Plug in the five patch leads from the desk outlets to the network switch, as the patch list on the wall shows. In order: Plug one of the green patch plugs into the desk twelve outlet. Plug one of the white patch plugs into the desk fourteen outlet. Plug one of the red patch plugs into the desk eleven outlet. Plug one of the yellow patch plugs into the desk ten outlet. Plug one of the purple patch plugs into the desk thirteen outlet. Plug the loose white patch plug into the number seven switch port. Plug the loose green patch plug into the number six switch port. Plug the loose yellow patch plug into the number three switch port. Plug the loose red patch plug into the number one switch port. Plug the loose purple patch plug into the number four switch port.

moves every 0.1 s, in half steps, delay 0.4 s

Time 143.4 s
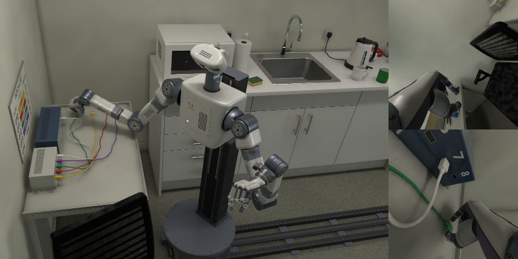C535 R349822732508584553401500516015t515526624i515568625m507543574r490540566l479539559e445799683 L562757490477578443591539516015t515474624i515431625m506456574r490459566l478461559e605801549

Rt500501500i500498500
Rt500504500i500495500
hold
Ri500495500
Rt500503500i501495500
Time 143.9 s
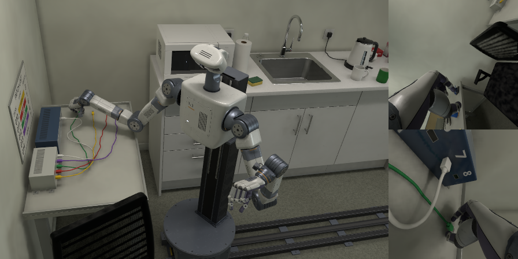C535 R349822732508584553401500516015t515526624i515568625m507543574r490540566l479539559e445799683 L562757490477578443591539516015t515474624i515431625m506456574r490459566l478461559e605801549

Rt500503500i501495500
Ri501495500
Rt499503500i500495500
Rt499500500i500498499
Rt501509497i501490496m500500499r500500499l500500499
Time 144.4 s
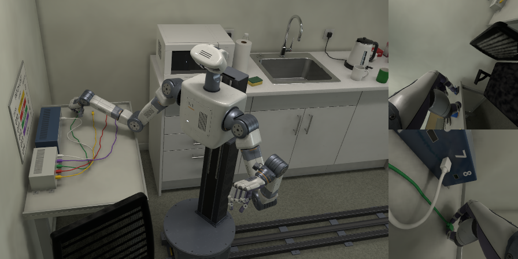C535 R349822732508584553401500516007t515530624i516561626m507543574r490540566l479539559e445799683 L562757490477578443591539516015t515474624i515431625m506456574r490459566l478461559e605801549

Rt502519493i503482492m500500497r500500497l500500497
Rt503524491i504478490l501500497
Rm500500497r500500497
Rm500500497r500500497l501501498
Rm500500497l501500498
